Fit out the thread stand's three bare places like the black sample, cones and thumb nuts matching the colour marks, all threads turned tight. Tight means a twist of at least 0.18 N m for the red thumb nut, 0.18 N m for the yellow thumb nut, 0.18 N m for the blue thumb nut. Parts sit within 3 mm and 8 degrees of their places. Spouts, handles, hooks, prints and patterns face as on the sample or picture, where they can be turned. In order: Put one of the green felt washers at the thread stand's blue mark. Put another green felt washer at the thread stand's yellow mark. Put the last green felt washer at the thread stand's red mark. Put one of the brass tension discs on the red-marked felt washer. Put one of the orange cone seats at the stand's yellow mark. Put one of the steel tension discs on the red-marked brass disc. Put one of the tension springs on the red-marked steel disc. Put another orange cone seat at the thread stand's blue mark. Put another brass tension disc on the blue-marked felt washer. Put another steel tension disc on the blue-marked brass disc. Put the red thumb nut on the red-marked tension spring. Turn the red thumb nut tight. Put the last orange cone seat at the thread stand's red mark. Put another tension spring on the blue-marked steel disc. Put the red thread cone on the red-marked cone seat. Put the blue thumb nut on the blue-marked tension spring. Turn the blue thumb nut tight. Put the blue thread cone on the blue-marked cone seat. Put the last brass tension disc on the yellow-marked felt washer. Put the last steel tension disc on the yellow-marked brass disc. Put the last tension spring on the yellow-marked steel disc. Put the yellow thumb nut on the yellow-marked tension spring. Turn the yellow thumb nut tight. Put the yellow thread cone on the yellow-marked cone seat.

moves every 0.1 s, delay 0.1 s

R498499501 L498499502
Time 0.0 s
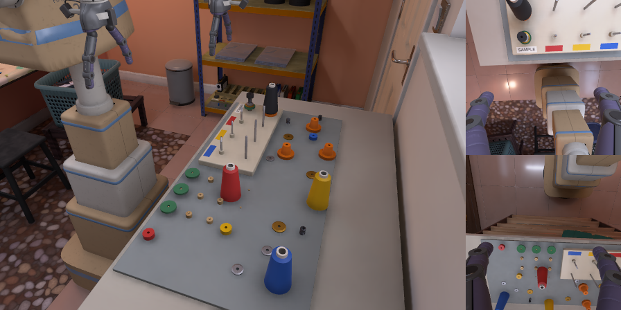C537 R431576430500600500534500594126t500426646i500574647e386490400 L494586508501600500465500406126t500575646i500426647e465502556

L498500502
R499499502
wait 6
Rt500501500i500499500
Rt500512500i500488500
R498498502
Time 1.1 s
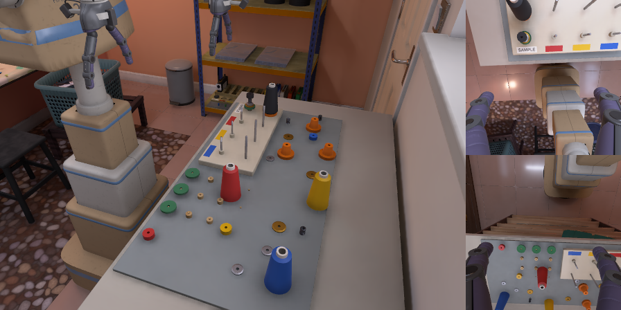C537 R431576430500600500534500594126t500426646i500573647e386490400 L494586508500600500465500406126t500575646i500426647e465502556

Rt500511499i500489499
Rt500507499i500490499
Rt500506500i500489500
Rt500505500i500488500
Rt500506500i500488499
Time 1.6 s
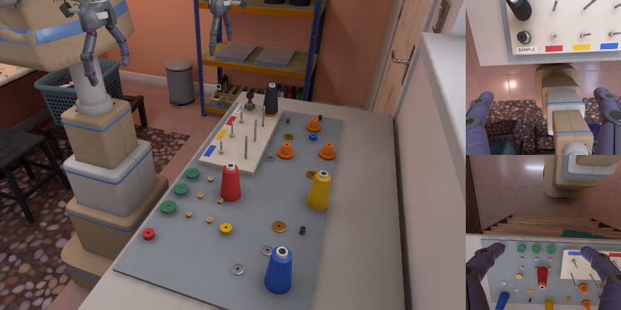C537 R431575430500600500534500594097t500442646i500555646e386490400 L494586508500600500465500406126t500575646i500426647e465502556

Rt500507500i500488495
R498499503t500508500i500488489
R497498503t500508500i500494493
R497498503t500508497i500496493
Rt500508493i500497494
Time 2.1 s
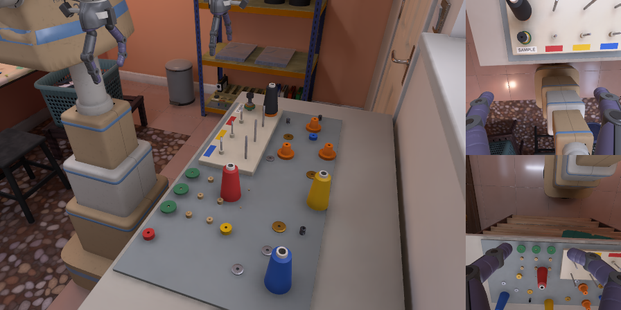C537 R431575430500600500534500594068t500452646i500537638e386489400 L494586508500600500465500406126t500575646i500426647e465502556

Rt500508490
Ri500498497
Rt500504495
Rt500502497
Rt500502497 B500500501
